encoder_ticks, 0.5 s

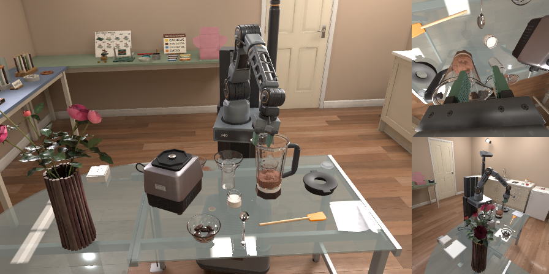R joints -23 20 107 -13 54 17, 468 139 321, 7 -17 -98, 24 -95 18, 44. Torso joints 587. Base. Camera 1635 140 927, -88 -17 -45, -18 98 -3
1782,2278,3269,1897,2658,2246,44,587,0,0,2048

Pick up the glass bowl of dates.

1852,2442,3204,1759,2538,2197,44,587,0,0,2048
